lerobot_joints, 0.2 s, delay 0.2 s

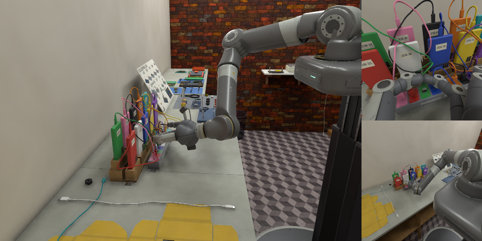R joints 48 97 43 114 21 -106 83, 673 -67 894, 91 -32 -27, -38 -91 -18, 0, tips 0 -8 158, 30 122 160, 0 11 162, -30 126 156. Torso joints 918. Base. Camera 583 951 1338, 0 -94 -34, -100 1 -1
{"j1.pos": 47.7, "j2.pos": 97.1, "j3.pos": 42.8, "j4.pos": 113.6, "j5.pos": 20.8, "j6.pos": -106.3, "j7.pos": 83.3, "grip.pos": 0, "thumb_x.pos": 0.0, "thumb_y.pos": -8.3, "thumb_z.pos": 158.3, "index_x.pos": 30.3, "index_y.pos": 121.9, "index_z.pos": 159.6, "middle_x.pos": 0.0, "middle_y.pos": 10.9, "middle_z.pos": 161.7, "ring_x.pos": -30.3, "ring_y.pos": 125.9, "ring_z.pos": 155.7, "t1.pos": 917.9, "forward.pos": 0.0, "left.pos": 0.0, "turn_left.pos": 0.0}

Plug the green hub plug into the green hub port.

{"j1.pos": 47.5, "j2.pos": 101.1, "j3.pos": 41.6, "j4.pos": 110.4, "j5.pos": 16.9, "j6.pos": -110.4, "j7.pos": 86.3, "grip.pos": 0, "thumb_x.pos": 0.0, "thumb_y.pos": 2.8, "thumb_z.pos": 149.8, "index_x.pos": 30.3, "index_y.pos": 124.1, "index_z.pos": 158.0, "middle_x.pos": 0.0, "middle_y.pos": -1.3, "middle_z.pos": 155.8, "ring_x.pos": -30.3, "ring_y.pos": 126.1, "ring_z.pos": 155.5, "t1.pos": 917.9, "forward.pos": 0.0, "left.pos": 0.0, "turn_left.pos": 0.0}
